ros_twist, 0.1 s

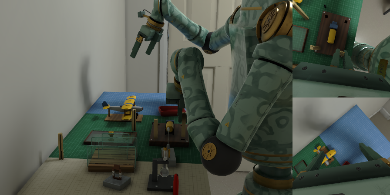R 452 -427 235, 41 -20 -89, -44 -90 -1, 110. L 284 -20 90, 0 -43 -90, -100 1 0, 12. Base. Camera 324 1059 429, 7 -97 -25, -100 -7 1

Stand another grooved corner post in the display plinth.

right_twist: {linear: {x: 0.000, y: 0.000, z: 0.000}, angular: {x: 0.00, y: 0.00, z: 0.00}}
right_gripper: {position: 0.110}
left_twist: {linear: {x: 0.002, y: 0.005, z: -0.022}, angular: {x: 0.00, y: 0.00, z: 0.00}}
left_gripper: {position: 0.000}
cmd_vel: {linear: {x: 0.000, y: 0.000}, angular: {z: 0.00}}
